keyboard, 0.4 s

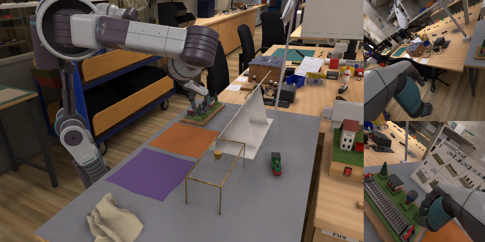R 73 583 1329, 0 100 0, 98 0 -18, 13, tips 21 40 153, 34 73 155, 9 73 155. L -207 378 1848, 0 100 0, -90 0 -44, 35, tips 21 -20 153, 21 -96 155, 9 -54 93. Base. Camera 1506, -1 44 90, 100 3 0

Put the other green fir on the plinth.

R> f2 x13
